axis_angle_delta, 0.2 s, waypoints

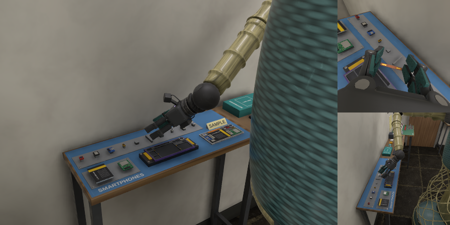R 626 -189 78, 72 21 -67, 28 -96 -1, 59. Camera -2 550 636, 55 -70 -46, -78 -62 2

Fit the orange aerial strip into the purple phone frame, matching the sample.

position: -0.7 0.2 0.0; rotation: -0.05 0.28 -0.96 9.4; gripper: 5.4
